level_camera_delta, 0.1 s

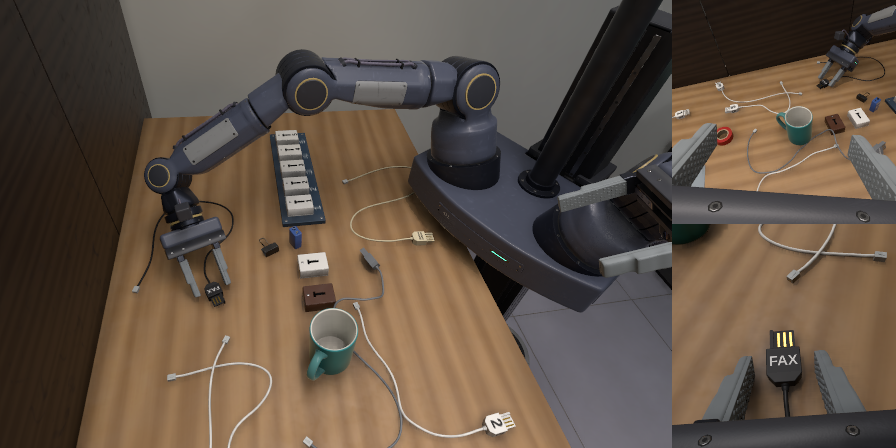R -191 689 473, 39 67 -64, -85 0 -53, 50. L 314 329 322, -88 47 -1, 8 18 98, 110. Base. Camera 709, 6 73 69, 100 -8 0

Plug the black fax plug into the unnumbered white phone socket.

R502503498 L500500500 B500500500
